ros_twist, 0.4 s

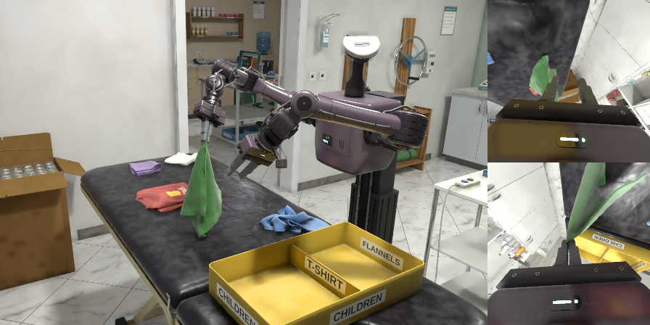R 616 -112 1190, 42 50 -75, -86 -4 -51, 3. L 638 142 1151, 40 -52 -76, 91 11 40, 40. Base. Camera 1244 1192 1576, -49 -82 -31, -86 51 2

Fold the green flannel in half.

right_twist: {linear: {x: -0.063, y: 0.033, z: 0.063}, angular: {x: 0.15, y: 0.03, z: 0.37}}
right_gripper: {position: 0.000}
left_twist: {linear: {x: -0.046, y: 0.014, z: -0.119}, angular: {x: -0.45, y: 0.29, z: -0.13}}
left_gripper: {position: 0.040}
cmd_vel: {linear: {x: 0.000, y: 0.000}, angular: {z: 0.000}}
